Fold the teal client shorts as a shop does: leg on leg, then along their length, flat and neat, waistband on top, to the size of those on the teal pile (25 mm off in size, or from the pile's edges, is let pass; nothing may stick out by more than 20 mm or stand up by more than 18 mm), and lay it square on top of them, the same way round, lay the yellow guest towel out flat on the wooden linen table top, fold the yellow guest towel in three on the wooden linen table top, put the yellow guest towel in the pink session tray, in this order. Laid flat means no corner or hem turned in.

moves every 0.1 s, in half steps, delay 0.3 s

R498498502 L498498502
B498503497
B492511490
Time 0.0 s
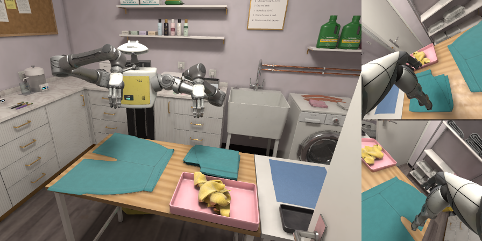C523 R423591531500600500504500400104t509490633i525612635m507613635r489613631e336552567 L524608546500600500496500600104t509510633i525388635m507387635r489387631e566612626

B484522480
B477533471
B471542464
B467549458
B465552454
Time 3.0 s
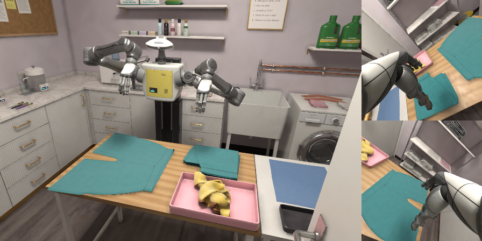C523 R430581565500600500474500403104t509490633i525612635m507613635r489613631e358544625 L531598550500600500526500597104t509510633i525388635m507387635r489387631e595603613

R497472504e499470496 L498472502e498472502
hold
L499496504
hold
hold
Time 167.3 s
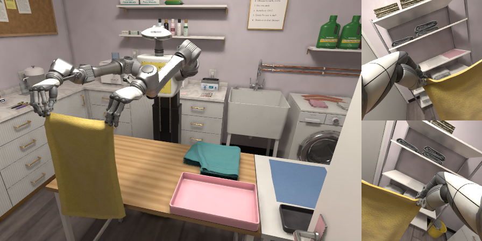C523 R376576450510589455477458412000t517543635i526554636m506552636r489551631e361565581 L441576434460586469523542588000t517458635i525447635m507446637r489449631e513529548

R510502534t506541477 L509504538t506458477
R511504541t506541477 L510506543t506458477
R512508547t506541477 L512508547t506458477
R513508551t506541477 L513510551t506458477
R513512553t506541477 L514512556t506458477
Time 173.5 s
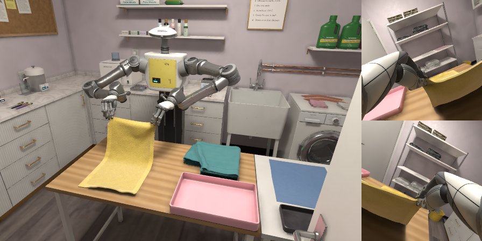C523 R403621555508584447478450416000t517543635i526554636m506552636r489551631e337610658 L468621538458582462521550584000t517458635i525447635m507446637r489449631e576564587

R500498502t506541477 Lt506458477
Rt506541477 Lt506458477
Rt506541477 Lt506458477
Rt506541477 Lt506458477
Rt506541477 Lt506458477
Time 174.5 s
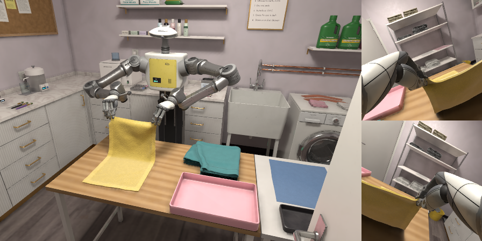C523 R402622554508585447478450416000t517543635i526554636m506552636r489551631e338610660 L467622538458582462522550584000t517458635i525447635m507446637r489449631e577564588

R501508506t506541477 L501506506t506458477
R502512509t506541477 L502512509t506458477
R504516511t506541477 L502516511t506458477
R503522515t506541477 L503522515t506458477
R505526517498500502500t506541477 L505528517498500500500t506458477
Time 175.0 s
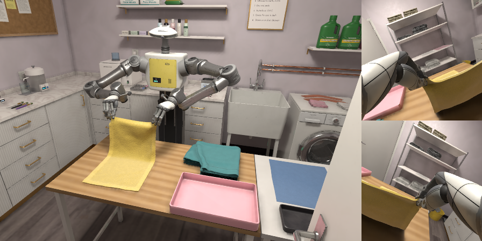C523 R403623555508585447478450416000t517543635i526554636m506552636r489551631e338610660 L468623538458582462522550584000t517458635i525447635m507446637r489449631e577564588

R507530520t506541477 L507532520t506458477
R506536521t506541477 L506534521498500502500t506458477e496524499
R506538523498500500500t506541477 L506536523t506458477e496524499
R504538523t506541477 L506538523498500500500t506458477
R506538523t506541477e504520521 L508538524498500500500t506458477
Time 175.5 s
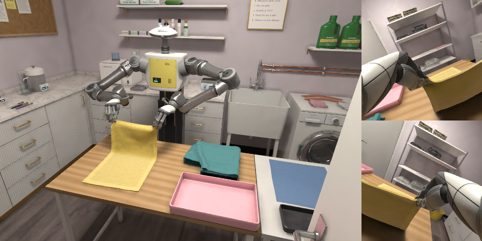C523 R404630559507584446479449417000t517543635i526554636m506552636r489551631e339615664 L469630542458582461521551583000t517458635i525447635m507446637r489449631e577570588

R506536523t506541477e504518521 L508538524t506458477
R507536526498500502500t506541477e508522524 L508538524t506458477
R507538526t506541477e507524526 L505538525498500500500t506458477
R508536524t506541477 L505536525t506458477
R505538525498500500500t506541477 L505536525498500502500t506458477
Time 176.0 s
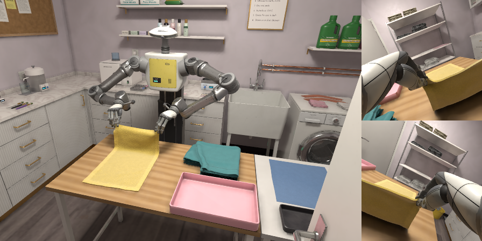C523 R405641565507583445479448417000t517543635i526554636m506552636r489551631e340623672 L471641548458581460521552583000t517458635i525447635m507446637r489449631e578579589

R505536525t506541477 L507536526498500502500t506458477
R505538525498498502500t506541477 L507536526t506458477
R507536526498498502500t506541477 L507536526498500500500t506458477e495530505
R507536526t506541477e508518524 L505536525498500502500t506458477e495530505
R507536526498500500500t506541477e510518524 L505536527498500502500t506458477e497530508
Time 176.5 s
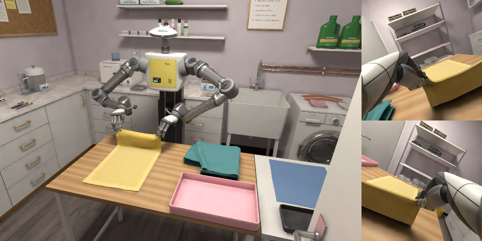C523 R407651571507583444479446418000t517543635i526554636m506552636r489551631e343629679 L472651555457580458521554582000t517458635i525447635m507446637r489449631e578588591

R507536528496500499500t506541477e509518526 L509536528498500500500t506458477e496530509
R507534530t506541477 L509534528498500500500t506458477e498530510
R507532530498500502500t506541477 L507532530t506458477e498530510
R507532530t506541477 L507532530498500502500t506458477e498528510
R509530530t506541477 L509532530t506458477
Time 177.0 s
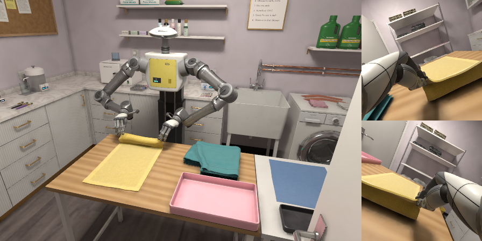C523 R409661578507581442479444420000t517543635i526554636m506552636r489551631e345634687 L474661561457579457521555581000t517458635i525447635m507446637r489449631e577596593

R507526530498500500500t506541477 L509528528498500500500t506458477
R505524527t506541477 L507522528t506458477
R506520523t506541477 L506518523t506458477
R505514519t506541477 L507514520t506458477
R503510515t506541477 L506510513t506458477
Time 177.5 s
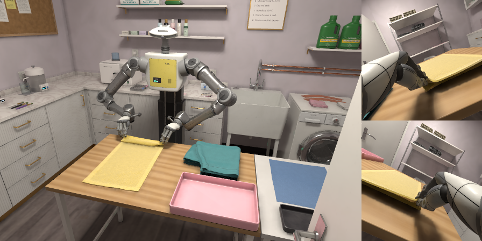C523 R410669585506580441479443420000t517543635i526554636m506552636r489551631e347638695 L476669569457578455521557580000t517458635i525447635m507446637r489449631e577603596

R502506511t506541477 L504508511498500502500t506458477
R503504507t506541477 Lt506458477
Rt506541477 L501500504500500500500t506458477
R500498502498500502500t506541477 Lt506458477
Rt506541477 Lt506458477
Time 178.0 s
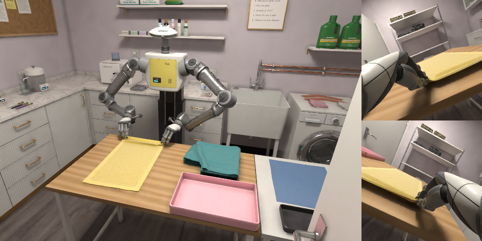C523 R411672589506580441479443420000t517543635i526554636m506552636r489551631e348639697 L477672572456578455520558579000t517458635i525447635m507446637r489449631e578606598

R500498502t506541477 Lt506458477
Rt506541477 Lt506458477
R501500504t506541477 L501500504t506458477
R501500508t506541477 L501500506t506458477e497498495
R502500513t506541477 L502500511t506458477e496500497
R503500515t506541477 L504500513t506458477e502500500
R503500515t506541477 L505500515t506458477
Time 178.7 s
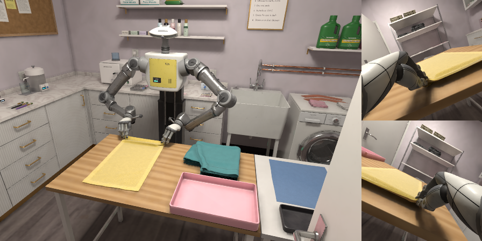C523 R411672589506580440480442421000t517543635i526554636m506552636r489551631e349640698 L477672572457578455520557579000t517458635i525447635m507446637r489449631e578606598

R503500515t506541477 L505502515t506458477
R503500515t506541477 L503502515t506458477
R502500513t506541477e494496501 L504500513t506458477
Rt506541477e494494497 Lt506458477
Rt506541477 Lt506458477
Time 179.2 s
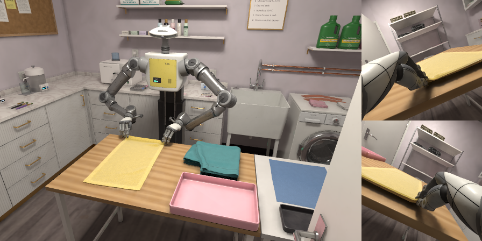C523 R412672592506580440479442421000t517543635i526554636m506552636r489551631e349640701 L478672575457578455520557579000t517458635i525447635m507446637r489449631e578607599

Rt506541477 Lt506458477
R502500502t506541477 Lt506458477
Rt506541477 Lt506458477
R500498502t505538480i493478489m500489494r500502501 Lt505460479i494520490m499513492r500498500
R500496502t502520490i498496497m501502497r500510501 Lt502479490i498502499m500500497r500490501
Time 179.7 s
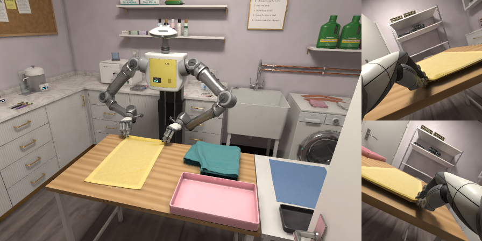C523 R412673593506580440480442421000t517543635i526554636m506552636r489551631e348639701 L478672576456578455520557579000t517458635i525447635m507446637r489449631e579607599

R500496500502500498500t498492498i500516501m501519500r500524501 L500498500498500500500t498508499i501483502m501484500r500481501
R500496500t496478500i500524500m500523501r500530501 L500496500t496522500i501477501m501478501r500474500
R500494500t496474500i500525499m500519500r500519500 L500494500t496527500i499476498m501475500
R500494500t497482501i498515499m500514500r500508499 L500494500t497518500i499484498m500485499r500488499
R500494500t499494500i499505499m500507499 L500494500t499505500i499494499m501493499
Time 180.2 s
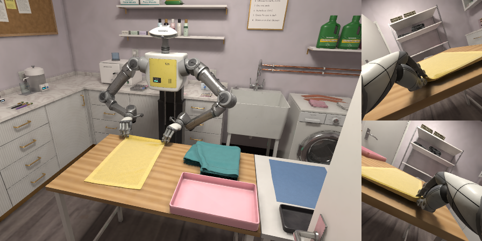C523 R412672593506581441479443420013t517538633i526567636m507568635r489573632e348639701 L478672576457578455521558579013t516463634i526434637m506433636r489431632e579607599

R500494500i499499500 L500496500t500502500
R500494502t500501500 L502494500m500501500
R499494504i500499500 L502494502
R499494506 L503494505t500499500
R499494506 L503494505
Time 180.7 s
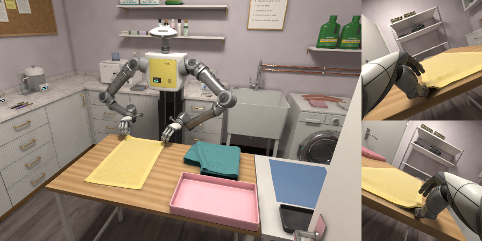C523 R412671593506581441479443420044t514520634i525581635m506580635r489580631e348639700 L478671576457578455521558579044t514479634i525419635m507419635r489419631e579606599

R501494506 L503494507
R501494506 L502494509
R502494509 L502494509
R502494513 L504494511
R503496515 L504496513
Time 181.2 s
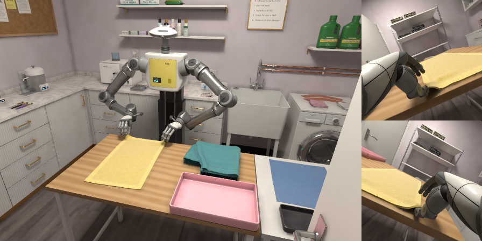C523 R412670594506581441479443420043t514521634i525580635m506581635r489581631e347638701 L479670577457578455521558579043t514478634i525419635m506420635r489419631e580606600

R503496517 L505496517e500500500
R505496519 L507496520
R506496523 L506496523
R507496528500500502500 L507496526
R507496530e500500512 L507496530499496496500
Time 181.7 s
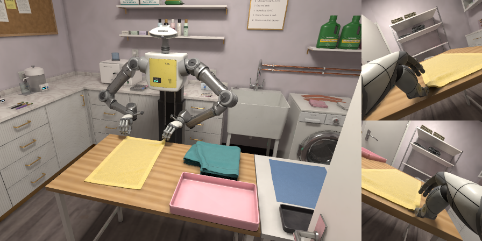C523 R412669598506581441479443420043t514521634i525580635m506581635r489581631e347638704 L480669580457578454521558579043t514478634i525419635m506420635r489419631e581606600

R509494530501502504500e502502509 L506494532499494494500
R509488528501506506500e509508506 L504488531498492489500
R509482526502508509500 L505482529496492487500
R508476522502508511500 L504476523495490485500e478518496
R507472516504506513500 L501472516495488483500
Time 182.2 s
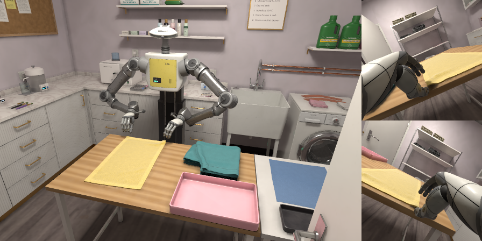C523 R414668604504581441480443420043t514521634i525580635m506581635r489581631e347639707 L482668586460579453520557579043t514478634i525419635m506420635r489419631e581609602

R506470509504508513500 L498470512495486483500
R505472505502508511500 L497472508495488483500
R504478503502508511500 L495478505495488485500
R502484502502506509500 L495484503496490487500e479526504
Le493516507
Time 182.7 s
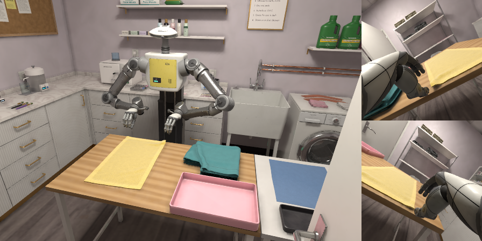C523 R415661608492582444480443420043t514521634i525580635m506581635r489581631e352643707 L483662591477581447520557579043t514478634i525419635m506420635r489419631e576614602

hold
hold
hold
hold
L497500495504500499500
L490504488511500498500
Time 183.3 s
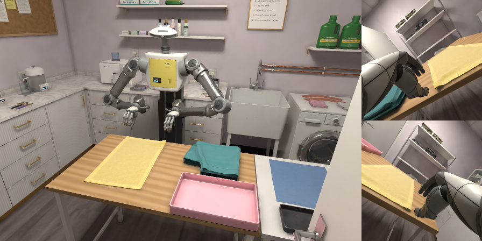C523 R415659608486582445480443420043t514521634i525580635m506581635r489581631e355645704 L482659591486582444520557579043t514478634i525419635m506420635r489419631e572619602

L483508481517500495500
L478512476521500494500
L480516476526502493500e490476478
L483520481528502493500e492472478
L488520486527500495500e495476483
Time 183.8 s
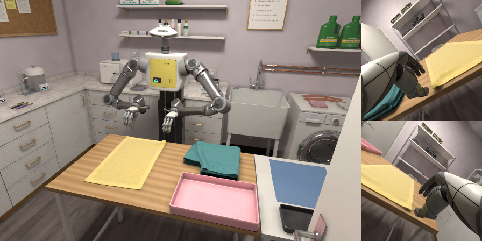C523 R415659608486582445480443420043t514521634i525580635m506581635r489581631e355645704 L480661588488587452522549584043t514478634i525419635m506420635r489419631e571617601

L494524491525500495500e496482489
L499528496515500497500e499494496
L502532498
L504534503
L504532503
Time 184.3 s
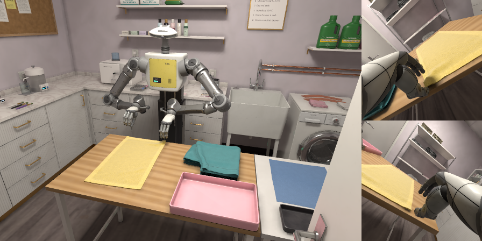C523 R415659608486582445480443420043t514521634i525580635m506581635r489581631e355645704 L477668584493596474524527593043t514478634i525419635m506420635r489419631e570612596

L503524505
L505516505
hold
hold
hold
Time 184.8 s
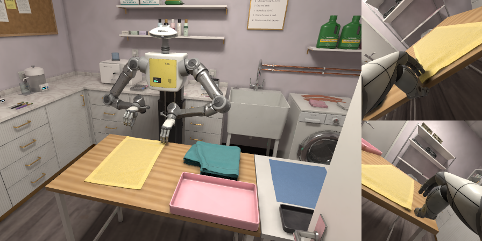C523 R415659608486582445480443420043t514521634i525580635m506581635r489581631e355645704 L478676584493596475524526593043t514478634i525419635m506420635r489419631e570615599

L500500502
L500502502
L500504502
L500506502
hold
L502502502
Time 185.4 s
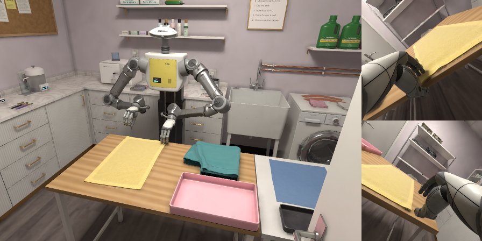C523 R415659608486582445480443420043t514521634i525580635m506581635r489581631e355645704 L478677585493596475524526593043t514478634i525419635m506420635r489419631e570615599

Li500501500
L500504502
hold
L502504502
hold
Lm501500501
L500506502
hold
Lm500500501
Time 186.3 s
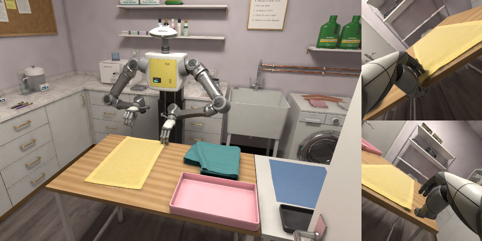C523 R415659608486582445480443420043t514521634i525580635m506581635r489581631e355645704 L478677584493596474524527593043t514478634i525419635m507420635r489419631e570616599

Li500502500
L502504502
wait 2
L502496502
L502484502502500498500
L502470502502500498500
L501458504i500499500
L501456508494500501500e499488492
L501458514485500503500m500500499e497496495
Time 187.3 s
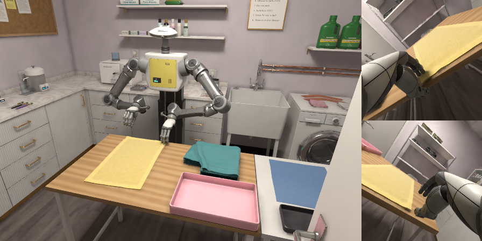C523 R415659608486582445480443420043t514521634i525580635m506581635r489581631e355645704 L478675585493596475524526593042t514478634i525421635m507420636r489419631e570615599

L502462521479500506500
L503466525477500506500
L502474523479500506500
L501482518483500505500
L502492513
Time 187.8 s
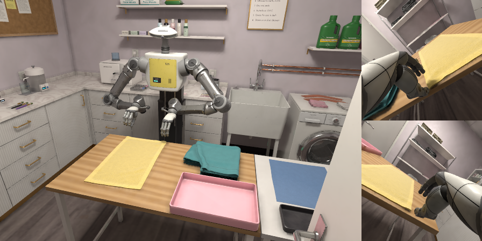C523 R415659608486582445480443420043t514521634i525580635m506581635r489581631e355645704 L478664587491593464523537590042t514479634i525420635m507420635r489419631e571614598

L501496506
hold
hold
hold
hold
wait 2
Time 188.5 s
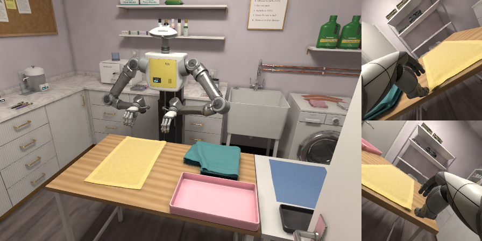C523 R415659608486582445480443420043t514521634i525580635m506581635r489581631e355645704 L478661590489589456522546586042t514479634i525420635m507420635r489419631e570618601

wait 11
R502502498t499496500i500504500m500504500r500505500 L500502500498500502500t499504500i500496500m500496500r500497500
R503508494498500502500t499492500i500508500m500508500r500508500 L500506500494500501500t499507500i500493500m500493500r500493500
R502514490494500501500r500508500 L498512500489500502500t499508500i500492500m500492500r500492500
R502520490493500503500 L498516500487500504500r500495500e491510502
R502526488493500503500 L498522500487500504500
R503526486491500502500e503502492 L498524498485500503500
R502528488492500501500e501502492 L498526498485500505500
R502528488492500501500 L498524498483500505500
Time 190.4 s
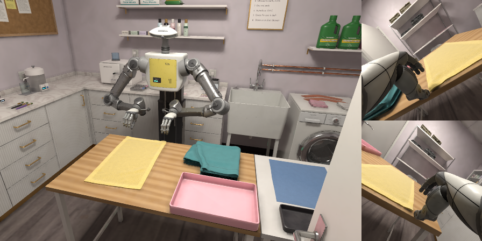C523 R416663606485580442480440422058t513514634i525588635m507588635r489589631e356646704 L478664589487585449521553582059t513486634i525412636m507411635r489411631e568621602

R502528490491500502500 L498526498483500505500
R500528490493500503500 L498526498485500503500e498526522
R498528491496500501500 L498528498491500502500e507526528
R498528491 L499528496e504518521
R499528494 L499526494
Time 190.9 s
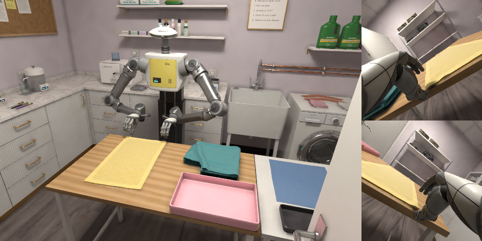C523 R416669602483576437481434427058t513513634i525588635m507588635r489589631e357647703 L477670588484577438519564574059t512487634i525411635m507411635r489411631e567625604

R499526494 L499524496
R499518496 L498518498
R498510498 L498512498
R500504500 L500506500
hold
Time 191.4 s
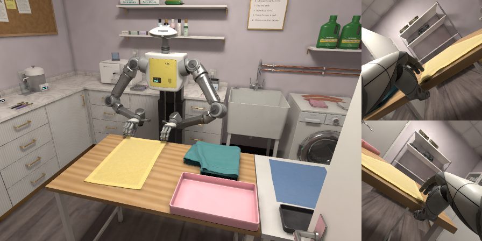C523 R415677600483574435481433428058t513513634i525588635m507588635r489589631e359648702 L477677586483574435518567572059t512487634i525411635m507411635r489411631e567630609

hold
hold
R500502500 L500502500
R500506500 L502506500
R500508500 L502508500
R500508502 L502508502
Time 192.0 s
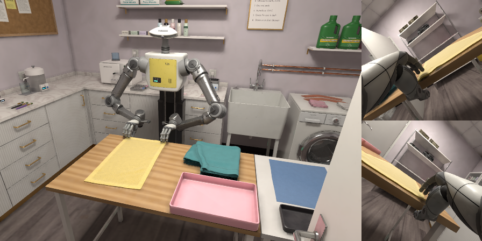C523 R415679599483574435481433428058t513513634i525588635m507588635r489589631e359648702 L477679586483574435518567572059t512487634i525411635m507411635r489411631e567630609

R500508502 L500506502
R500506502 L500504502
L500502502
R502502502 L502502502
hold
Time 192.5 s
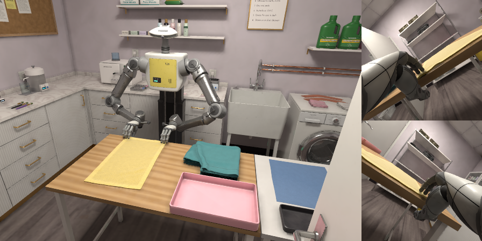C523 R415681599483574435481433428058t513513634i525588635m507588635r489589631e359648702 L477681585483574435518567572059t512487634i525411635m507411635r489411631e567631610

R501500504 L501500504
R502500509 L501500506m500501500
R504500513 L502500509i500501500
R504500513m500500501 L504498511
R503498515e494498501 L504498513e498500498
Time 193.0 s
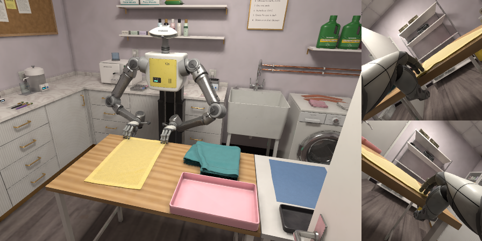C523 R415682599483574435481433428059t513513634i525589635m506589635r489589631e360648703 L477682586483574435518567572060t512487634i525411636m507410635r489411631e567631610

R503498515 L504500513
R503498515m500498500 L502500513i500502500
R505500517 L504498513m499502501
R505498517 L504498513
R503498515 L504500513
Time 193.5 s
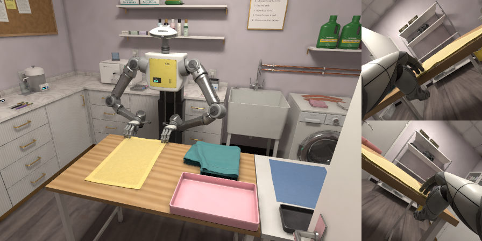C523 R416682603483574435481433428060t512513634i525589635m507590636r489589631e359648704 L477682588483574435518567572060t512487634i525411636m507411635r489411631e567632611

R503500515i500498500 L502500511
R504500513 L502500511m500502499
R504500513m500498499 L502500511
L502500509
R503500507 Lm501502499
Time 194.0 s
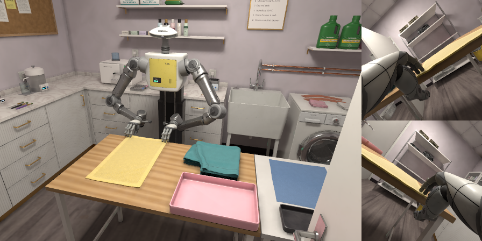C523 R417682607483574435481433428060t512513634i525589635m507589636r489589631e359648707 L478682591483574435518567572060t512487634i525411636m506411636r489411631e567633612

hold
Ri499499501 L502500502
R500498502 Lm500502500
hold
hold
